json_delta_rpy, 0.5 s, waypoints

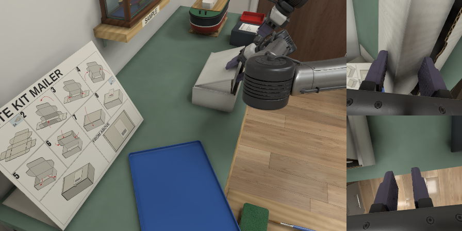R 470 -26 953, 48 13 -87, 26 -97 0, 24. L 459 241 910, 69 18 -70, -67 -18 -72, 49. Base. Camera 158 1059 1451, 42 -62 -66, -82 -57 0

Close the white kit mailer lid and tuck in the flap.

{"right": {"position": {"x": 0.0, "y": 0.2, "z": -0.3}}, "left": {"position": {"x": -5.0, "y": -2.6, "z": -2.3}, "rotation": {"roll": -3.2, "pitch": 12.2, "yaw": -0.4}, "grip": 0.56}, "base": {"forward": -0.4, "left": -0.2, "turn_left": 0.0}}
